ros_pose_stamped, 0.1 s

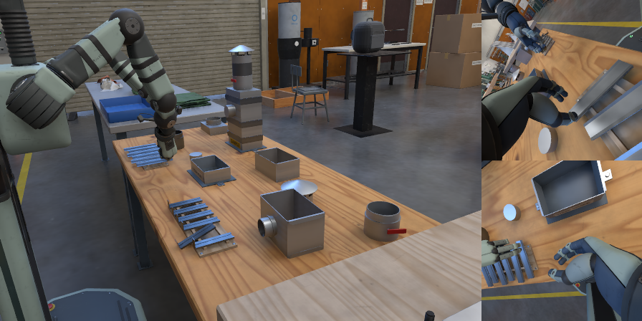R 413 39 120, -20 92 -34, 35 -26 -90, 18, tips 13 24 105, 20 55 105, 5 55 105, -9 33 56. L 464 199 59, 0 0 -100, 3 100 0, 32, tips 13 -17 105, 20 -62 105, 5 -61 105, -9 -34 56. Base. Camera 134 -1212 521, 40 85 -34, 90 -44 -4
right_pose: {position: {x: 0.4130, y: 0.0389, z: 0.1197}, orientation: {x: -0.793, y: -0.205, z: -0.019, w: 0.573}}
right_gripper: {position: 0.0181}
right_thumb: {thumb_x: 0.0126, thumb_y: 0.0240, thumb_z: 0.1046}
right_index: {index_x: 0.0197, index_y: 0.0545, index_z: 0.1055}
right_middle: {middle_x: 0.0051, middle_y: 0.0549, middle_z: 0.1053}
right_ring: {ring_x: -0.0087, ring_y: 0.0334, ring_z: 0.0556}
left_pose: {position: {x: 0.4645, y: 0.1990, z: 0.0590}, orientation: {x: -0.013, y: -1.000, z: 0.000, w: 0.002}}
left_gripper: {position: 0.0322}
left_thumb: {thumb_x: 0.0126, thumb_y: -0.0166, thumb_z: 0.1048}
left_index: {index_x: 0.0197, index_y: -0.0617, index_z: 0.1053}
left_middle: {middle_x: 0.0052, middle_y: -0.0613, middle_z: 0.1053}
left_ring: {ring_x: -0.0087, ring_y: -0.0335, ring_z: 0.0555}
base: {forward: 0.0000, left: 0.0000, turn_left: 0.000}

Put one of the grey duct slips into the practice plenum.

right_pose: {position: {x: 0.4131, y: 0.0391, z: 0.1196}, orientation: {x: -0.793, y: -0.205, z: -0.019, w: 0.573}}
right_gripper: {position: 0.0183}
right_thumb: {thumb_x: 0.0127, thumb_y: 0.0234, thumb_z: 0.1047}
right_index: {index_x: 0.0196, index_y: 0.0544, index_z: 0.1054}
right_middle: {middle_x: 0.0051, middle_y: 0.0546, middle_z: 0.1053}
right_ring: {ring_x: -0.0087, ring_y: 0.0334, ring_z: 0.0555}
left_pose: {position: {x: 0.4630, y: 0.2012, z: 0.0407}, orientation: {x: -0.008, y: -1.000, z: -0.004, w: 0.002}}
left_gripper: {position: 0.0321}
left_thumb: {thumb_x: 0.0128, thumb_y: -0.0165, thumb_z: 0.1048}
left_index: {index_x: 0.0197, index_y: -0.0614, index_z: 0.1054}
left_middle: {middle_x: 0.0052, middle_y: -0.0606, middle_z: 0.1048}
left_ring: {ring_x: -0.0087, ring_y: -0.0331, ring_z: 0.0560}
base: {forward: 0.0000, left: 0.0002, turn_left: 0.000}
